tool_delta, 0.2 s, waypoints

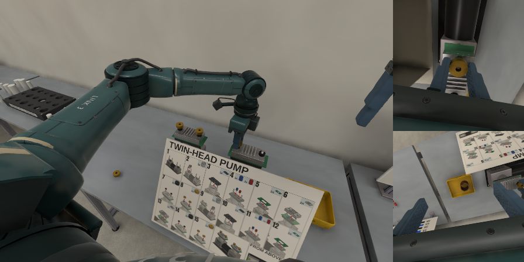R 294 140 170, 0 100 0, -88 0 48, 110. L 143 404 421, 0 100 0, 53 0 85, 28. Base. Head 29 40. Camera 617, 0 64 76, 100 0 0

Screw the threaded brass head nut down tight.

R500500500 L499499501500500557472 B500500500
